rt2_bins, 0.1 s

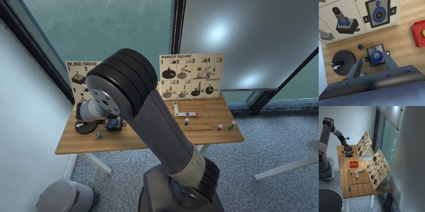R 466 310 121, 48 -8 -87, -19 -98 -1, 62. Head -14 52. Camera 13 136 719, 60 -15 -79, -24 -97 0

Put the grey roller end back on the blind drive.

0 121 141 122 128 128 133 133 128 128
